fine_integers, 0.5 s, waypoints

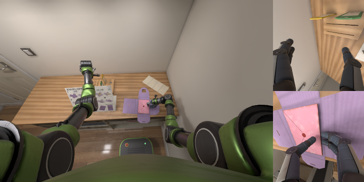R 485 -170 848, 5 38 -92, -13 -91 -38, 14, tips 0 -15 145, 12 16 147, -12 16 147. L 763 409 1061, 62 17 -77, -78 19 -59, 126, tips 0 75 145, 12 -74 147, -12 -74 147. Base. Camera 104 -3 1776, 53 -3 -85, -6 -100 0
48522,-16962,84751,-27412,1871,-288,1381,0,-1538,14494,1152,1553,14680,-1151,1553,14712,76340,40926,106144,-16343,18723,-3940,12610,0,7517,14544,1151,-7408,14653,-1151,-7408,14653,0,0,0

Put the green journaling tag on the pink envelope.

48344,-18549,89170,-28262,1926,-267,2265,0,-2038,14594,1152,1953,14680,-1151,1953,14712,76336,40932,106143,-16351,18729,-3946,12610,0,7519,14542,1152,-7410,14652,-1151,-7410,14652,5,2,-3
